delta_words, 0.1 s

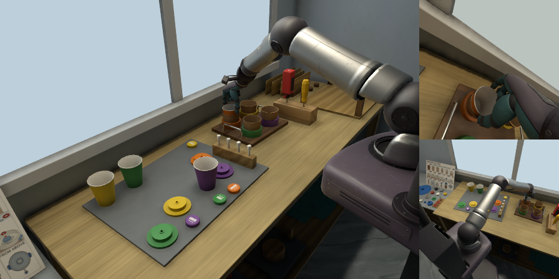R 66 539 1231, 1 100 1, -55 0 84, 44, tips 15 7 125, 15 87 126, 6 45 63, -10 42 56, -22 41 51. Base. Camera 645, -3 49 87, 100 5 0

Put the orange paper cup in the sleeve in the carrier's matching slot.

R right 0 close 15t501504500i501496500m500500500r500500500l500500500 B500500500
